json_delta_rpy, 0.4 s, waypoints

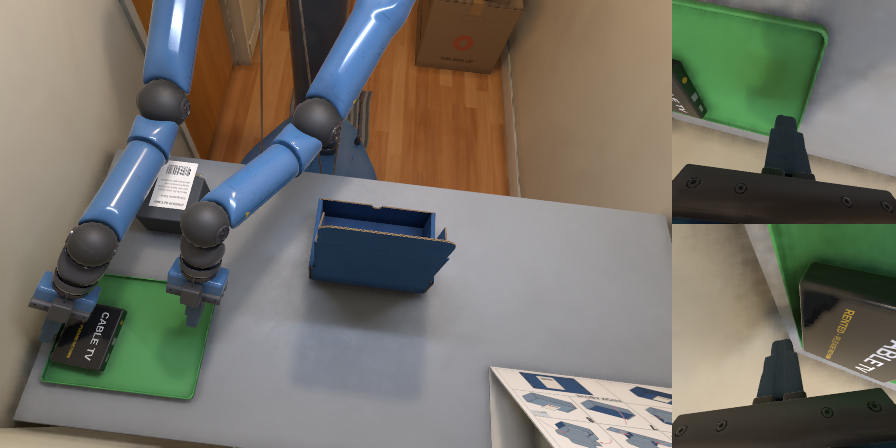R 848 -313 53, 64 -42 -64, 0 84 -55, 0. L 769 -55 65, 53 -13 -84, 1 99 -14, 0. Base. Camera 897 206 896, -41 -4 -91, -19 98 5

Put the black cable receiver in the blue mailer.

{"right": {"position": {"x": 1.4, "y": 5.6, "z": -17.5}, "rotation": {"roll": 1.7, "pitch": 0.4, "yaw": 0.0}}, "left": {"position": {"x": -0.3, "y": 0.3, "z": 0.3}}}
